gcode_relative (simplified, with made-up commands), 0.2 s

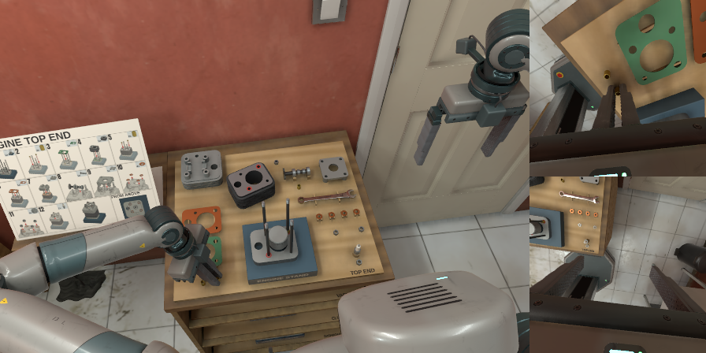R 454 -258 384, 0 0 -100, 0 -100 0, 128. L 407 270 34, -10 -29 -95, 94 -34 0, 10. Base. Camera -5 151 1017, 59 -4 -81, -12 -99 -4

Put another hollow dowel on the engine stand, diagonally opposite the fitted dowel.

T2 G91 G1 X2.4 Y-14.5 Z37.3 A0.0 B0.0 C4.9 S7.1
